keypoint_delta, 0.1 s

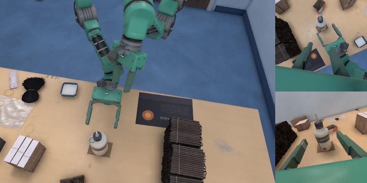R -78 691 321, -11 16 -98, -99 0 11, 95. L -12 541 389, -17 91 -39, -65 19 74, 52. Base. Camera 795, 7 82 56, 100 -8 0

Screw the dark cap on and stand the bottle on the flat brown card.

R505471537499498499499498500 L500500500500500500500500500 B500500500
